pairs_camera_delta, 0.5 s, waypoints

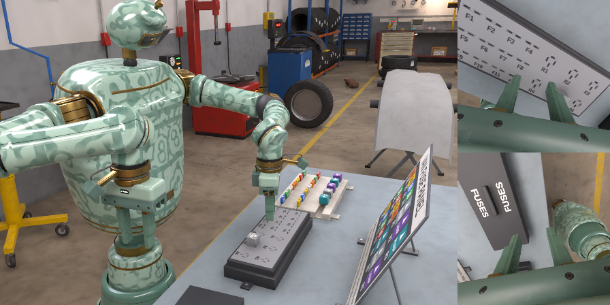R -170 161 773, 2 94 33, -92 -11 37, 40. L 111 157 1095, 4 95 32, -17 32 -93, 40. Base. Camera 618, -3 -95 -32

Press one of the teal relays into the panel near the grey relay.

R: position x=+0 y=+0 z=+0 | L: position x=+93 y=-32 z=+104 rotation rx=-1.1 ry=-31.9 rz=-10.5 | base forward=+0 left=+0 turn_left=+0.0
